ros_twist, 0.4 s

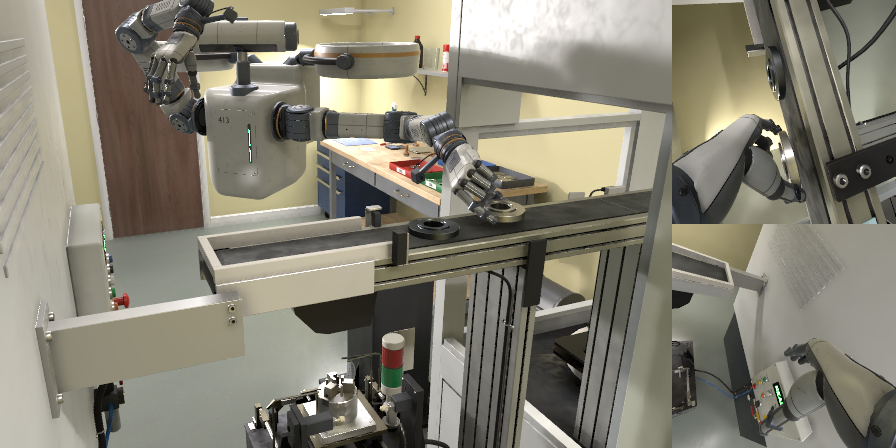R 381 51 854, 0 0 -100, 100 0 0, 96, tips 15 -12 123, 21 106 124, 4 106 125, -13 107 122, -28 104 102. L 381 749 678, 5 83 -55, -100 7 1, 58, tips 15 3 125, 19 -95 125, 6 -45 63, -10 -43 56, -22 -42 51. Camera 1443 880 998, -87 -38 -32, -40 92 0

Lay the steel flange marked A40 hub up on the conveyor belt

right_twist: {linear: {x: 0.000, y: 0.000, z: 0.000}, angular: {x: 0.00, y: 0.00, z: 0.00}}
right_gripper: {position: 0.096}
right_thumb: {thumb_x: 0.000, thumb_y: 0.000, thumb_z: 0.000}
right_index: {index_x: 0.000, index_y: 0.000, index_z: 0.000}
right_middle: {middle_x: 0.000, middle_y: 0.000, middle_z: 0.000}
right_ring: {ring_x: 0.000, ring_y: 0.000, ring_z: 0.000}
right_little: {little_x: 0.000, little_y: 0.000, little_z: 0.000}
left_twist: {linear: {x: 0.000, y: 0.000, z: -0.014}, angular: {x: 0.00, y: 0.00, z: 0.00}}
left_gripper: {position: 0.043}
left_thumb: {thumb_x: 0.000, thumb_y: 0.000, thumb_z: 0.000}
left_index: {index_x: 0.000, index_y: 0.000, index_z: 0.000}
left_middle: {middle_x: 0.000, middle_y: 0.000, middle_z: 0.000}
left_ring: {ring_x: 0.000, ring_y: 0.000, ring_z: 0.000}
left_little: {little_x: 0.000, little_y: 0.000, little_z: 0.000}
